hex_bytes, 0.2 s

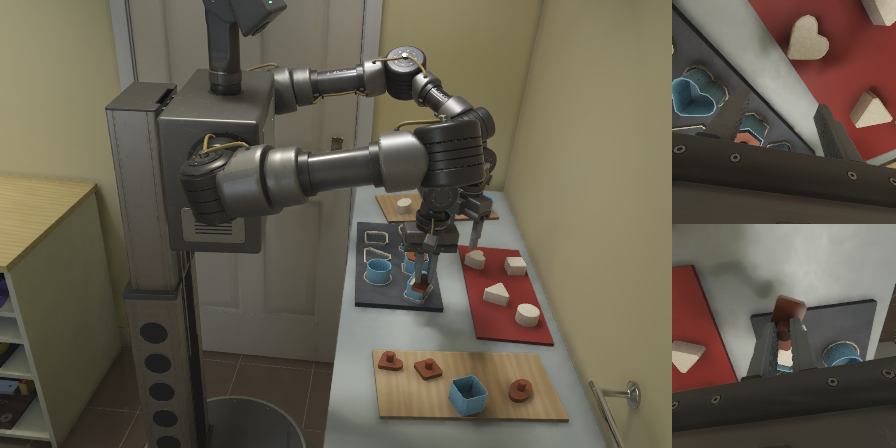R 224 680 1020, 0 100 -1, -100 0 -5, 14. L 343 686 1210, 0 100 0, 59 0 -81, 70. Base. Camera 1647, 2 48 88, 100 -5 0

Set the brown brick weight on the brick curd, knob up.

6317C0830800800800E3398288289B80980B7B85DA800800800
